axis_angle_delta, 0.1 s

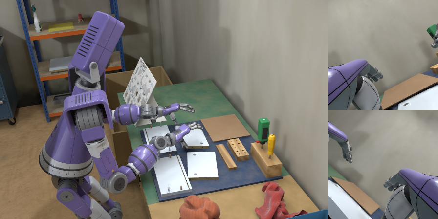R 524 32 931, 69 25 -68, 61 29 74, 96, tips 12 -14 122, 21 106 124, 4 106 125, -12 107 122. L 536 222 929, 70 -12 -70, -71 -4 -70, 96, tips 11 13 122, 21 -104 125, 4 -106 125, -13 -107 122. Base. Camera 130 -1523 1999, 14 86 -49, 98 -20 -6

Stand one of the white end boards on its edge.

right position: 0.3 0.2 0.8; rotation: 0.65 0.76 0.00 1.3; gripper: 9.0; thumb: 1.3 0.8 0.3; index: 0.0 0.0 0.0; middle: 0.0 0.0 0.0; ring: 0.0 0.0 0.0
left position: 0.3 -0.6 0.7; rotation: -0.69 0.66 0.29 1.3; gripper: 9.6; thumb: 1.5 -0.2 0.1; index: 0.0 -0.2 -0.1; middle: 0.0 0.0 0.0; ring: 0.0 0.0 0.0
base: 0.0 0.0 0.0
